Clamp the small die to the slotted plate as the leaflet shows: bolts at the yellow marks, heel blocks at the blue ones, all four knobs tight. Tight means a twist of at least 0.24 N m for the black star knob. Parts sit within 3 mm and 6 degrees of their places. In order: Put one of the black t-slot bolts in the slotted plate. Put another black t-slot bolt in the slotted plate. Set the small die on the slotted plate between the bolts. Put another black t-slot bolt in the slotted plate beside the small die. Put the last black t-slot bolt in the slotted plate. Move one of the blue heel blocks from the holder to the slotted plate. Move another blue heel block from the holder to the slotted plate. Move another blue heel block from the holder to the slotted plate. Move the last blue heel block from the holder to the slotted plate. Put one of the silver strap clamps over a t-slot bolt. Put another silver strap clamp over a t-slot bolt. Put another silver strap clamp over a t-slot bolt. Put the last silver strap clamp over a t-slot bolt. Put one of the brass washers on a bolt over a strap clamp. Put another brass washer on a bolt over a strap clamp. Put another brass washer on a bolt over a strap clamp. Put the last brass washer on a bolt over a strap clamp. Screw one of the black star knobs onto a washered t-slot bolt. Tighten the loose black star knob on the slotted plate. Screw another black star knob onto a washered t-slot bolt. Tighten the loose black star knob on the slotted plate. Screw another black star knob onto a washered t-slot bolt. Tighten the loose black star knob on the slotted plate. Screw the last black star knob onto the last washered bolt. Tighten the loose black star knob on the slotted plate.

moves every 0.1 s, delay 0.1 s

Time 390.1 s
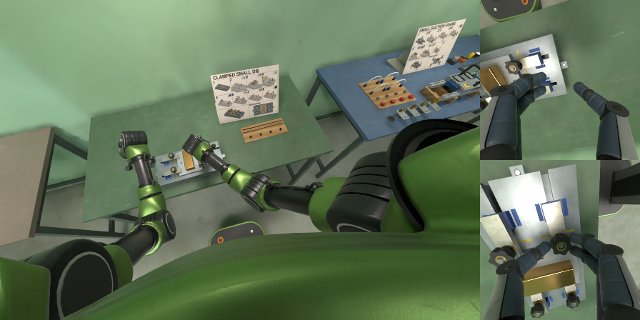C564 R449715353503599487519486403027t500477645i512522647m488522647e516644288 L381697340501600500400501504042t500530645i512471646m488471647e432650259

R501499499500502500500t500499500i500499499m500494500
R501499499500502500500t500499500m500494500
R501499499500504500500t500503499i500496498m500499499
R502500500500514500500t500508498i500494499m500499499
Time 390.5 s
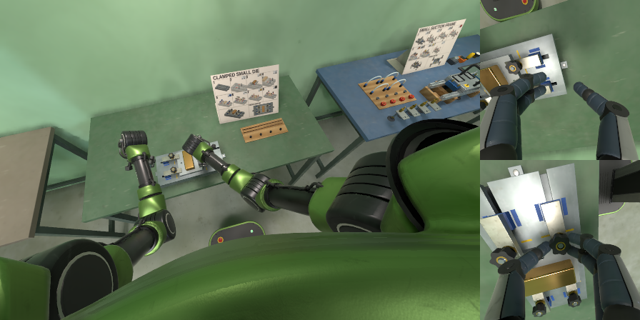C564 R449715353502599487517486402023t500478646i512520647m488517647e516644288 L381697340501600500400501504042t500530645i512471646m488471647e432650260

R502500500500527500500t500510497i500493499m500498498
R503499500500544500500t500508498m500496499
R503499500500558500500i500492498m500495498
R504499500500566499500
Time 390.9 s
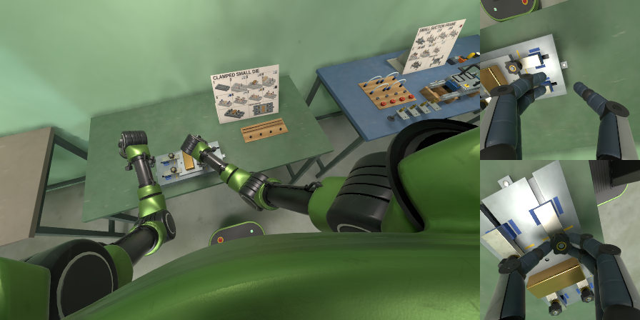C564 R449715353498599486489486402021t500480645i512520647m488517647e514643289 L381697340501600500400501504042t500530645i512471646m488471647e432650259

R504499500501568499500t500507498m500495498
R504499499501568499500t500508497i500491497m500495498
R504499498500568500500t500509497m500494498
R504499498500568500500
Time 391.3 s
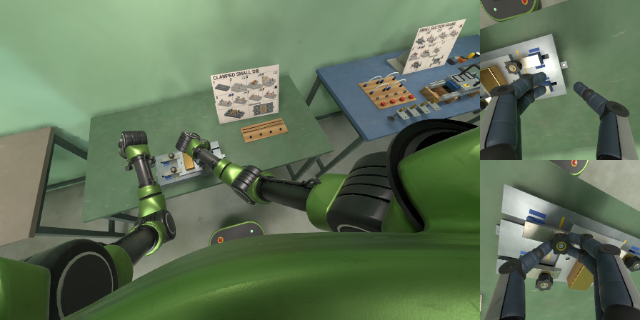C564 R450715353489599492421486440021t500480645i512519647m488517646e508638294 L381697340501600500400501504042t500530645i512471646m488471647e432650259

R504499498500568500500
R503499497500568499500
R502499497499569499500
R502499497499569500500
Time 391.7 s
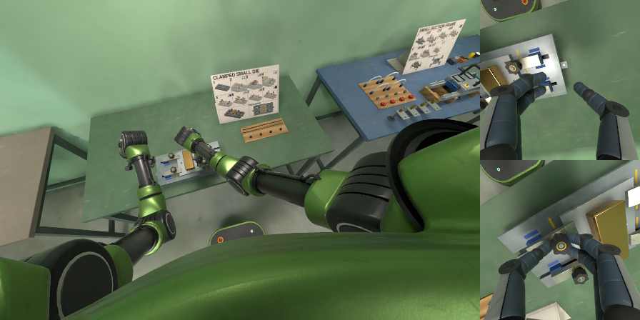C564 R450716353486599503403486518021t500480645i512519647m488517646e504632300 L381697340501600500400501504042t500530645i512471646m488471647e432650259

R502499497500569500500
R501499497500568500500
R501499497500568500500
R500499497500568501500
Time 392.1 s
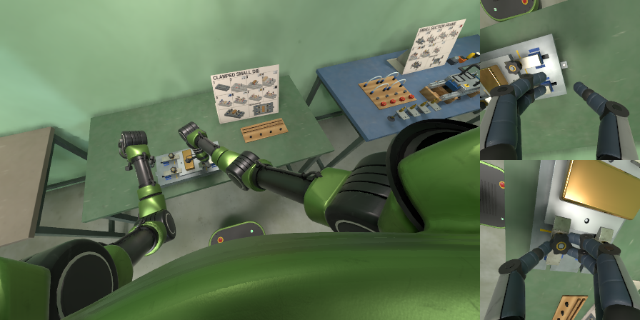C564 R450716352494599512449486585021t500480645i512519647m488516646e505631303 L381697340501600500400501504042t500530645i512471646m488471647e432650259

R500499497500569501500
R499499498500569501500
R499499498500569501500
R499499499500568501500
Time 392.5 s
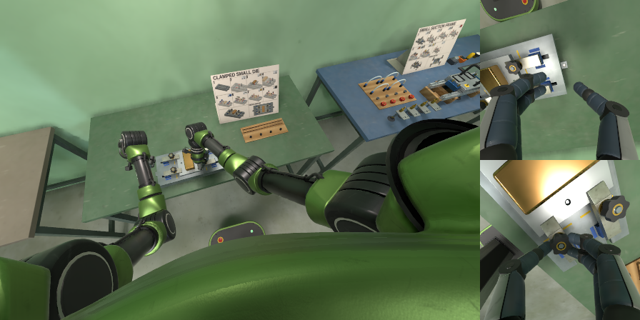C564 R450716351506599513539486591021t500480645i512519647m488516646e512638299 L381697340501600500400501504042t500530645i512471646m488471647e432650259

R499499500500568501500
R499499501501568501500
R499499501501569501500
R500499502502569500500
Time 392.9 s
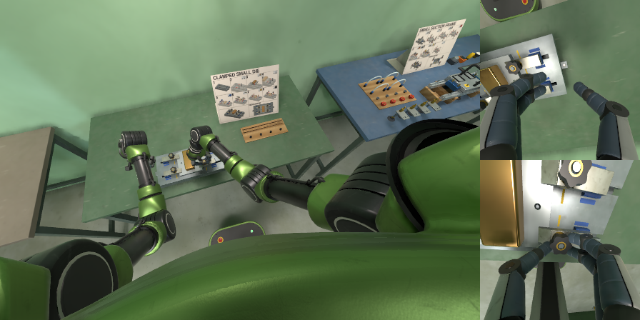C564 R449716351513599505590486542021t500480645i512519647m488516646e517642294 L381697340501600500400501504042t500530645i512471646m488471647e432650259

R500499502502567500500
R500499502502558500500
R500499502502546501500
R500499502502528501500
